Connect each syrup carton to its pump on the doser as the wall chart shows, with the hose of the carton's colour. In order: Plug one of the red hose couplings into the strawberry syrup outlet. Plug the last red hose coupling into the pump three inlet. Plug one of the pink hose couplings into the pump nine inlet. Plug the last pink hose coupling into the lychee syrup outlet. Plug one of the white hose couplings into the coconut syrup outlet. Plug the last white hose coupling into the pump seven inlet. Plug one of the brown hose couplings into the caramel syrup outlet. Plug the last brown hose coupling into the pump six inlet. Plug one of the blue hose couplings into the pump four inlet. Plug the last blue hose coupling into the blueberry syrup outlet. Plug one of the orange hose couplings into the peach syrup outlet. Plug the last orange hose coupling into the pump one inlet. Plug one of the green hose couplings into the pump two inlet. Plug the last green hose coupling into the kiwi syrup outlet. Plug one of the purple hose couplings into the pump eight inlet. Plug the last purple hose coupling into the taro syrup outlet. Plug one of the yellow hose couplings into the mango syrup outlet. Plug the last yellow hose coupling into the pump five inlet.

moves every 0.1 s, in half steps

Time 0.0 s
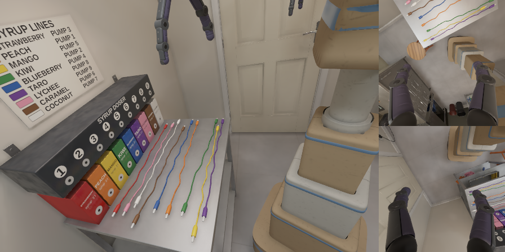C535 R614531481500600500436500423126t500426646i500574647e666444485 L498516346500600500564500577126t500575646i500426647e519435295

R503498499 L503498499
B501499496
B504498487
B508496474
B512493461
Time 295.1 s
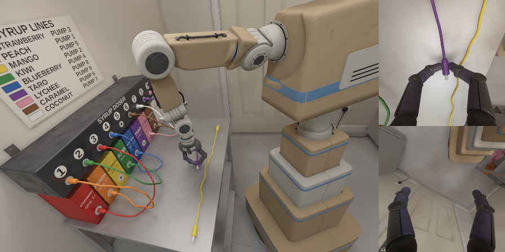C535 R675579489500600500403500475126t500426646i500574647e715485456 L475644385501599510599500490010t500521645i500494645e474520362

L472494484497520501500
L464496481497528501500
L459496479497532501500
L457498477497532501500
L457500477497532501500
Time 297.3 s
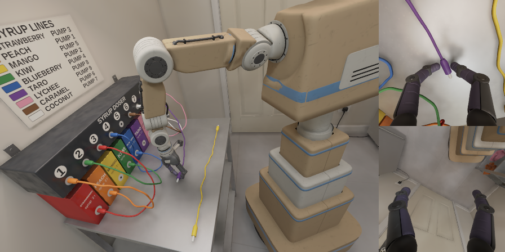C535 R675579489500600500403500475126t500426646i500574647e715485456 L455647374503600504582500442026t500528645i500486646e472523365

Lt500515501i500483501
Lt500502501i500489501
L503498499t500494500i500496501
Lt500497500i500504500
Lt500492499i500514497
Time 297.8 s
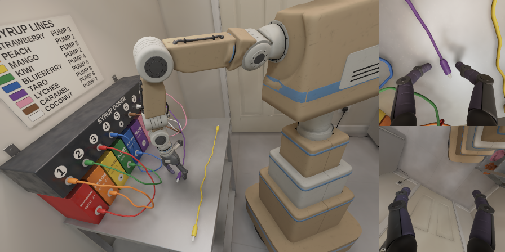C535 R675579489500600500403500475126t500426646i500574647e715485456 L455647374503600504582500443050t500537646i500471646e472523365

Lt500487497i500523493
Lt500483496i500521493
Lt500499501i500488503
L503496499497500501500
L503494499494498504500i500481505
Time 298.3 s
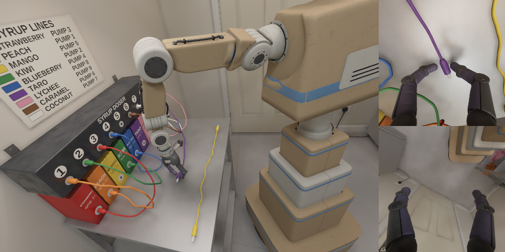C535 R675579489500600500403500475126t500426646i500574647e715485456 L455647374502600504582500442032t500527645i500479645e472523365

L504492499488496509500
L504492499483496511500
L506490502481494512500i500499500
L508486503478492514500
L508484503476494515500
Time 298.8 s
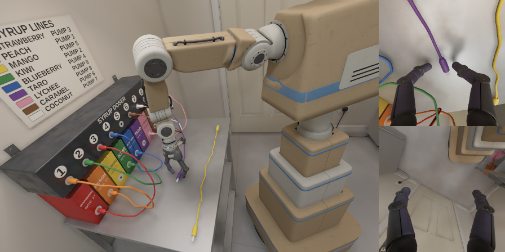C535 R675579489500600500403500475126t500426646i500574647e715485456 L456645374494599491584500446042t500529646i500471647e472523366

L506486502475494517500
L506486502475494517500
L506488502476494515500
L504490501479494512500
L504492501484494509500
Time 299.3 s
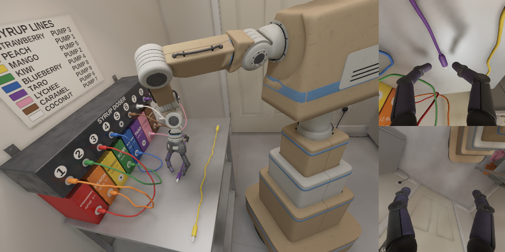C535 R675579489500600500403500475126t500426646i500574647e715485456 L456642375482593468587500451042t500529646i500471647e470530370

L502494501488496509500
L503496499492498506500
hold
hold
hold
hold
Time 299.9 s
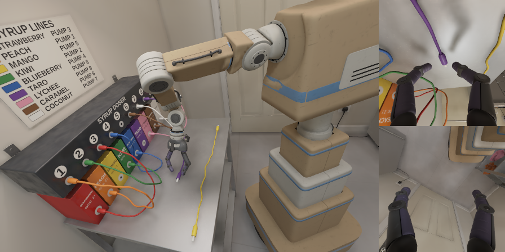C535 R675579489500600500403500475126t500426646i500574647e715485456 L456641375479590462588500453042t500529646i500471647e469534372

hold
hold
L503504497500490500500t500495500i500510500
L504512495500482500500
L502514494500482500500t500495500i500505500
L501512496500486500500t500495500i500504500
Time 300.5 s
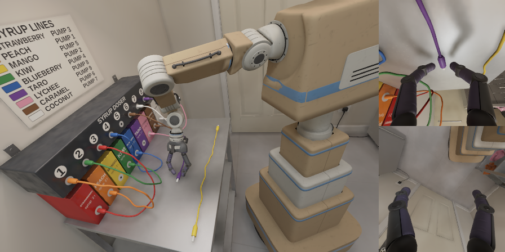C535 R675579489500600500403500475126t500426646i500574647e715485456 L457644374484590459593500463029t500524646i500479647e469536372

L501510496500490500500t500495500
L501506496t500496499i500507498
L503506499t500499500i500501500
L503506499t500499500
hold
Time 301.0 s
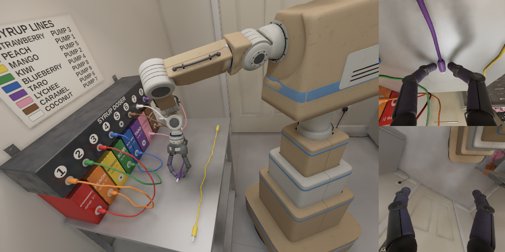C535 R675579489500600500403500475126t500426646i500574647e715485456 L457646374485590459594500466021t500520646i500482646e468539373

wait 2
Lt500496500i500504500
hold
Lt500495500i500504500
Lt500496500i500504500
Lt500495500i500504500
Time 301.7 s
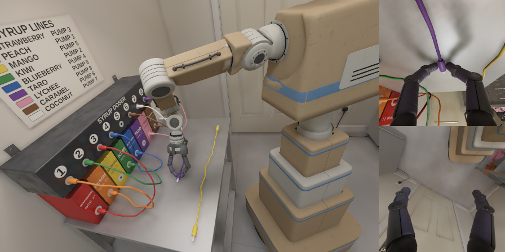C535 R675579489500600500403500475126t500426646i500574647e715485456 L457646374485590459594500466014t500515646i500485647e468539373

Lt500497499i500505498
Lt500492496i500514494
Lt500486493i500522489
Lt500484493i500522490
Li500521490
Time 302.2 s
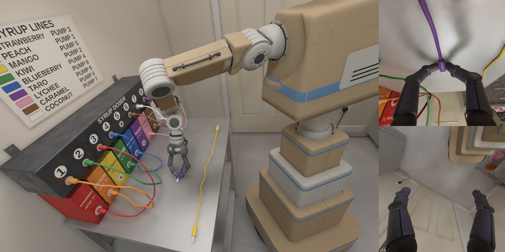C535 R675579489500600500403500475126t500426646i500574647e715485456 L457647374485590459594500466010t500514645i500488645e468539373

hold
L503500499
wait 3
L500496500
L500492500
L501488498t500487494i500517492
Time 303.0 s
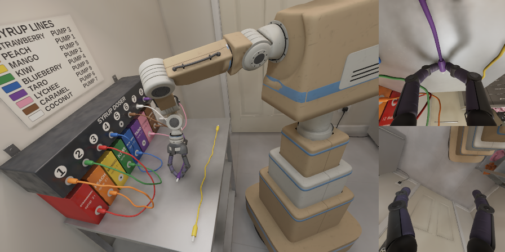C535 R675579489500600500403500475126t500426646i500574647e715485456 L457646374485590459594500466009t500514645i500488645e468539373

L503484499t500492497i500510496
L503484499t500493497i500508497
L503488499
hold
hold
hold
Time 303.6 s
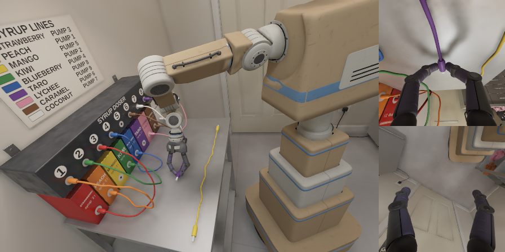C535 R675579489500600500403500475126t500426646i500574647e715485456 L457644374485590459594500466010t500514646i500487646e469537372

L504486501500502500500
L506474502502506501500
L506466508504512499500
L506464513505516498500
L509464522506520496500
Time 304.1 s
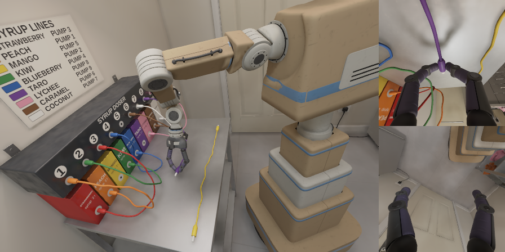C535 R675579489500600500403500475126t500426646i500574647e715485456 L457639375483591462592500460010t500514646i500487646e469531371

L511468529508522494500
L513468534508526494500
L512470538508528494500
L511474542508530496500
L512476544507532498500
